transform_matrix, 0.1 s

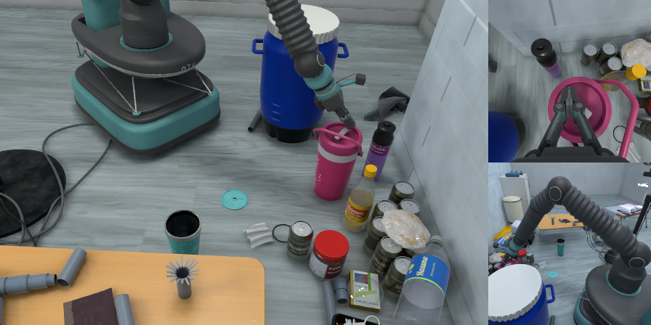R 758 229 271, 46 41 -79, 66 -75 0, 0. Camera 1255 -696 1015, -52 52 -68, 68 73 3
matrix: 0.591 0.662 0.460 0.758 0.523 -0.749 0.406 0.229 0.614 0.000 -0.789 0.271; gripper: 0.000

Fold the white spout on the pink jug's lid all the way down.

matrix: 0.595 0.661 0.457 0.758 0.525 -0.751 0.401 0.229 0.609 0.001 -0.793 0.254
